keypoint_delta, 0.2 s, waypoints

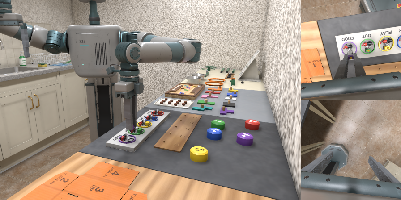R -602 72 975, 0 100 0, -100 0 0, 128. L -70 309 755, 1 100 0, 39 -1 92, 19. Base. Camera 387, 0 27 96, 100 0 0

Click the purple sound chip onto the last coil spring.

R500500500500500500500500500 L495512499492500481507500515 B500500500
